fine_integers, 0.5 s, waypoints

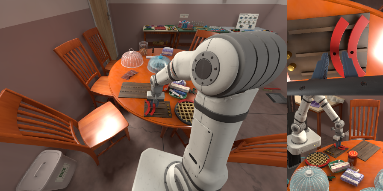R 429 208 41, 0 0 -100, -21 98 0, 26. Camera 0 171 597, 66 18 -73, 26 -96 0
42949,20839,4146,-3291,31223,41,2558

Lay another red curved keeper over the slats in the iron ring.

42994,20741,2655,-3252,31237,55,2558
